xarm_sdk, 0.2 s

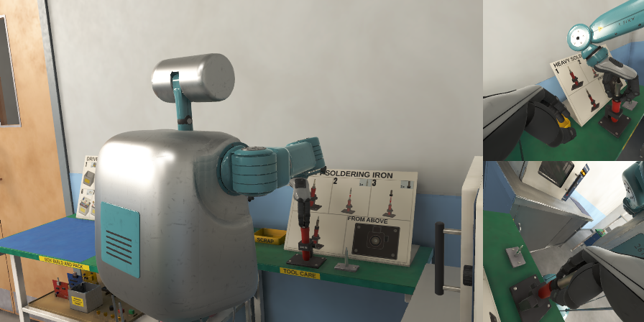R 476 -33 138, 0 0 -100, -77 -63 0, 21, tips 15 26 124, 22 63 126, 4 62 125. L 415 167 199, 7 -50 -86, -100 0 -8, 21, tips 15 -29 124, 21 -65 126, 4 -65 125. Base. Camera -626 -941 586, 67 72 -17, 72 -69 -7
right.set_servo_cartesian([475.6, -33.2, 138.3, 179.9, 0.3, -50.7])
right.set_gripper_position(186)
right.move_thumb(14.8, 26.3, 124.4)
right.move_index(21.6, 63.1, 125.9)
right.move_middle(4.2, 61.6, 125.3)
left.set_servo_cartesian([415.5, 167.2, 199.3, -174.8, -29.8, -92.7])
left.set_gripper_position(189)
left.move_thumb(15.3, -28.6, 124.1)
left.move_index(21.0, -64.6, 125.6)
left.move_middle(4.3, -65.2, 124.9)
base.move(0.0, 0.0, 0.0)

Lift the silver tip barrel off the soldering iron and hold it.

right.set_servo_cartesian([477.0, -32.7, 169.3, 180.1, -0.2, -44.7])
right.set_gripper_position(53)
right.move_thumb(15.7, 34.5, 122.3)
right.move_index(21.1, 54.5, 123.1)
right.move_middle(4.3, 59.5, 124.3)
left.set_servo_cartesian([416.0, 167.5, 199.4, -174.8, -29.8, -92.7])
left.move_thumb(15.4, -28.1, 124.5)
left.move_index(21.0, -64.5, 125.8)
left.move_middle(4.3, -65.3, 124.8)
